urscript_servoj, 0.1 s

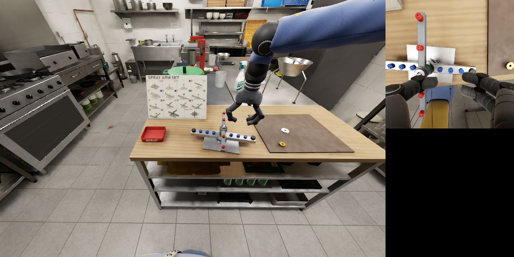R joints 127 36 -118 116 -73 24 -101, 683 -179 1009, 0 -1 -100, -6 -100 1, 46, tips 0 -35 158, 15 33 161, -15 33 160. Torso joints 586. Base. Camera 140 4 1410, 75 9 -65, 12 -99 0
servoj([2.2187, 0.6239, -2.0667, 2.0188, -1.2732, 0.4181, -1.7549])
rq_move(177)
set_thumb([0.000, -0.035, 0.158])
set_index([0.015, 0.033, 0.161])
set_middle([-0.015, 0.033, 0.160])
set_torso([0.586])
set_base([0.000, 0.000, 0.0000])

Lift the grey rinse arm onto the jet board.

servoj([2.1955, 0.5566, -2.0303, 2.0050, -1.2523, 0.4250, -1.6790])
set_thumb([0.000, -0.035, 0.159])
set_index([0.015, 0.034, 0.160])
set_middle([-0.015, 0.034, 0.160])
